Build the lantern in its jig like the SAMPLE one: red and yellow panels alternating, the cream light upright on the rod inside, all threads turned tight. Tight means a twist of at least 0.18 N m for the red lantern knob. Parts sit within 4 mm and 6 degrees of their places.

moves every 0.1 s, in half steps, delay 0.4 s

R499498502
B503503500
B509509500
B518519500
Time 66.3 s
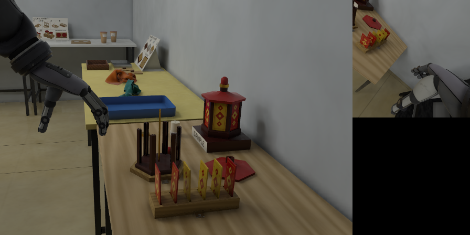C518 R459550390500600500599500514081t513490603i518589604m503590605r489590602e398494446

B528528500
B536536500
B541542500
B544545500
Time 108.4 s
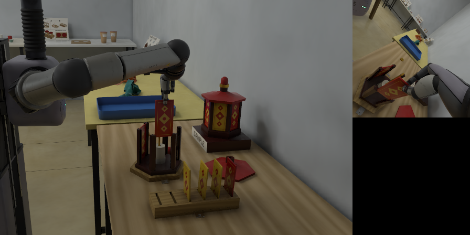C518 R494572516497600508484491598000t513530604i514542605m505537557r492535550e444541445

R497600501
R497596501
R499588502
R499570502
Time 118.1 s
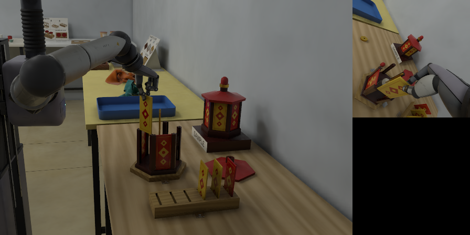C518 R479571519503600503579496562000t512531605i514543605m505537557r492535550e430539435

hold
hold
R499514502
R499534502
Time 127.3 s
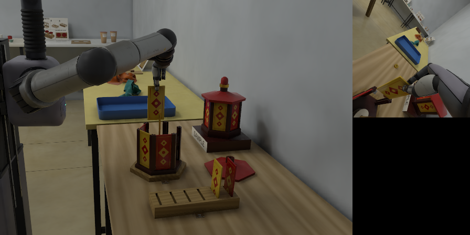C518 R485569546499600505485494599000t513531605i514543605m505537557r492535551e454537459

hold
R497500501500498500500
R497504501502496501500
R498508499503496499500
R498510499503496499500
R497512501
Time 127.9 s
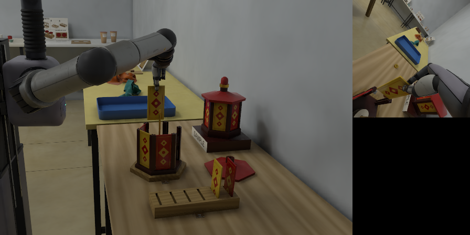C518 R485569546499600505485494599000t513531605i514543605m505537557r492535551e454537459

R497512503
R499512504
R499510502
R499508502
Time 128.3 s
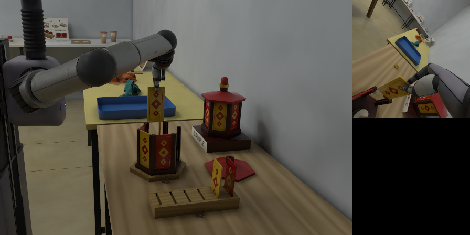C518 R485570546499600506483493598000t513531605i514543606m505537557r492535551e454537458

hold
hold
hold
hold
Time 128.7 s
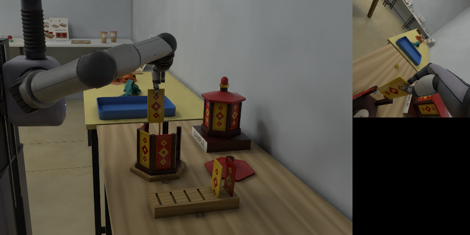C518 R485572546499600507483493598000t513531605i514544606m505537557r492535551e454538458

R499516502
R499534502500498500500e506520496
R499560502e507530492
R499578502e510540491
R500594500e508540490
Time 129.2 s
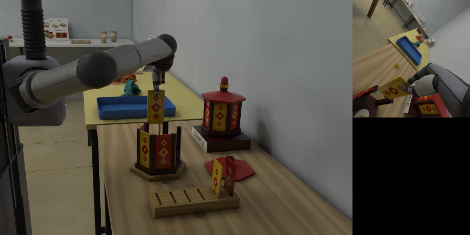C518 R485573546499600507483493598000t513531605i514544606m505537557r492535551e454539458

R497600501
R497598501
R497590501
R497572501
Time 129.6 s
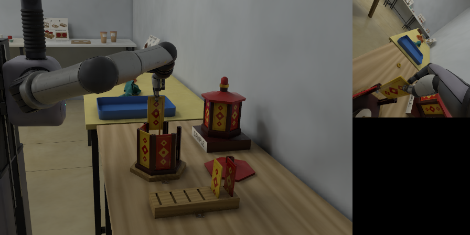C518 R485580546499600507482493598000t513531605i514544606m505537557r492535551e455542457

R497552501
R497530501
hold
hold
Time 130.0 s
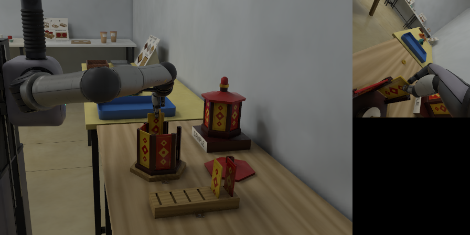C518 R485595546499600507482493598000t513531605i514544606m505537557r492535551e457548456

hold
R499500502
hold
Rt500505498i500499499
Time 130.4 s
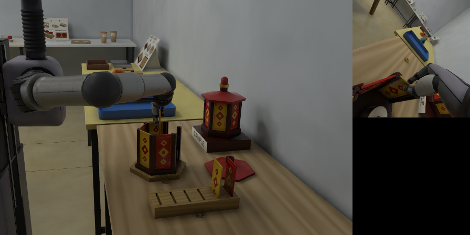C518 R485602546499600507482493598000t513531605i514544606m505537557r492535551e457550456

Rt500502500
R499496502t500499500i500501500
R499486502t500498500i499503501
R499472502t500497500i499505501
R499448502t500496500i499506501
R501422498500502500500t501492500i499512500m500500502r500499502
R507392488500510500500t501496499m500500504r500499503
